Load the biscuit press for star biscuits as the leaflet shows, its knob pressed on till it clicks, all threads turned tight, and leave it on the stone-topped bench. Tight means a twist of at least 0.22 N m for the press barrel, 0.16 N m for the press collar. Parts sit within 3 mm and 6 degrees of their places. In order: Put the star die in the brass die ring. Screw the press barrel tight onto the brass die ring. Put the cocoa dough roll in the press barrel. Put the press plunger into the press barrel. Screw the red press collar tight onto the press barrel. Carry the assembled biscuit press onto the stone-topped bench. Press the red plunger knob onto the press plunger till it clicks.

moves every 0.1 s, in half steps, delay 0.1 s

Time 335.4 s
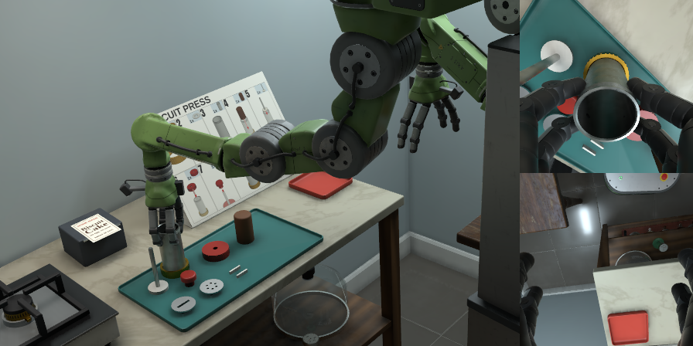C527 R579685635500600500421500438126t518426647i518574647m482574647r482426647e618650576 L426715598498600501510499600035t520525645i518474645m482477645r482524645e489648555

L503536497497582497500
L505536496497580497500e502494499
L507536495497554497500
L508536493498524494500
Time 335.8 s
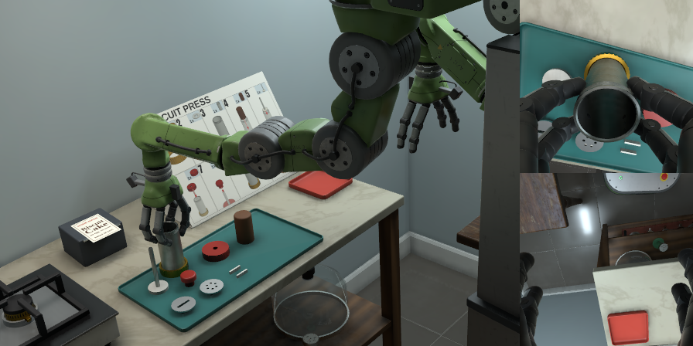C527 R578685635500600500421500438126t518426647i518574647m482574647r482426647e618650576 L425715599498600501557501582035t520525645i518474645m482478644r482523645e489647555

hold
hold
L508516493t499480493i500530489m500528489r500471489
L508498493t499493498i500511497m500510497r500490497
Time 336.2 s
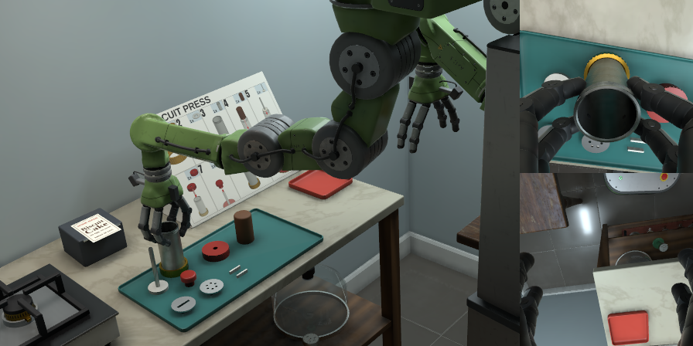C527 R578685635500600500421500438126t518426647i518574647m482574647r482426647e618650576 L425715599498600501561500579035t521525645i518474645m482478644r482523645e489646555

L507496495t500501500i500500501m500500501r500501500
Lt500501500i500499500m500499500
L505496496t500501500i500499500m500499500r500501500
L505498496500496500500t500501500i500498500m500498500r500501500
